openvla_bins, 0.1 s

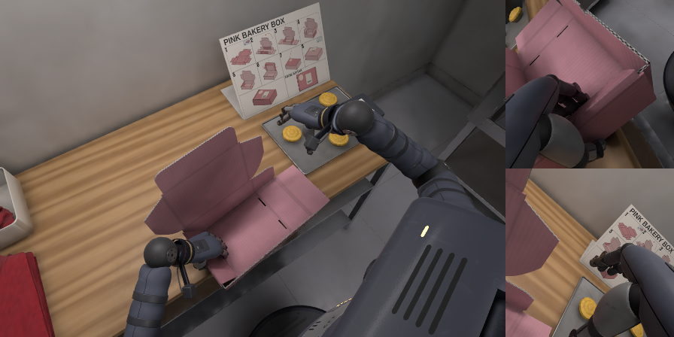R 115 -90 855, -10 42 90, -64 -73 27, 96, tips 15 -12 123, 20 104 125, 4 106 126, -13 107 121, -28 104 102. L -118 267 902, -4 56 83, -85 42 -32, 33, tips 15 -25 123, 21 -78 125, 4 -68 124, -13 -72 122, -27 -79 109. Base. Camera 1728, 0 -54 -84

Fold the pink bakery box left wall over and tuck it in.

128 128 128 128 128 128 255 128 128 128 128 128 128 128 128 128 128 128 128 128 128 128 127 128 128 133 134 124 42 128 127 128 128 129 128 128 129 128 128 128 128 128 129 128 128 128 128
